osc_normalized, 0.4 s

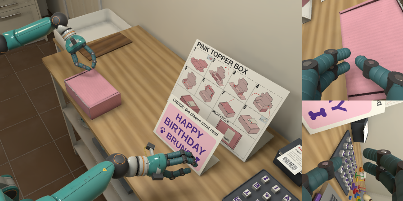R 628 -573 122, 88 -36 -31, 29 -11 95, 30, tips 0 -24 145, 12 23 146, -12 23 146. L 601 70 125, 17 -72 -67, -93 11 -36, 6, tips 0 12 146, 12 -11 147, -12 -11 147. Base. Camera 235 -935 912, 41 59 -69, 82 -57 0

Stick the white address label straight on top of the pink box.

[0.000, 0.000, 0.000, 0.000, 0.000, 0.000, 0.53, 0.000, 0.000, 0.000, 0.000, 0.000, 0.000, 0.000, 0.000, 0.000, 0.000, -0.001, -0.005, 0.000, 0.000, 0.000, 0.90, 0.000, 0.000, 0.000, 0.000, 0.000, 0.000, 0.000, 0.000, 0.000, 0.026, -0.172, 0.033]
